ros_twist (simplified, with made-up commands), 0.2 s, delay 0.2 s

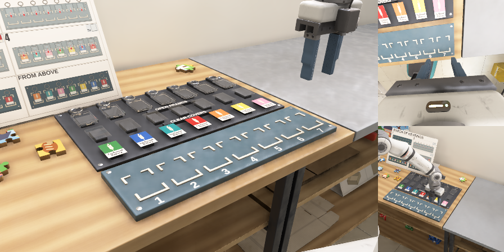R 523 -185 117, 0 0 -100, 33 -94 0, 51. Camera 0 197 317, 85 -23 -47, -24 -97 2

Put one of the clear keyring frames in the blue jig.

twist: {linear: {x: 0.036, y: 0.024, z: -0.046}, angular: {x: 0.02, y: -0.02, z: 0.02}}
gripper: {position: 0.051}
